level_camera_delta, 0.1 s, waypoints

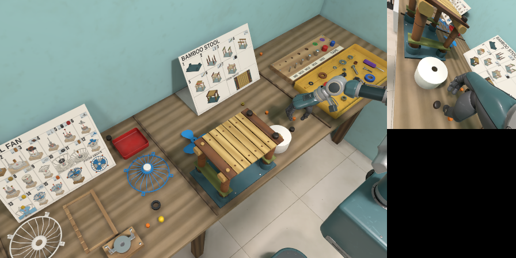R 464 1083 891, 0 100 0, -99 0 11, 33, tips 15 23 124, 24 71 125, 6 71 125, -10 40 66, -21 39 60. Base. Camera 1181, 0 80 61, 100 0 0

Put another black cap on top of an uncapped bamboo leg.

R503546504500500500501t500500500i500501500m500500500r500500499l500500500 B501499500
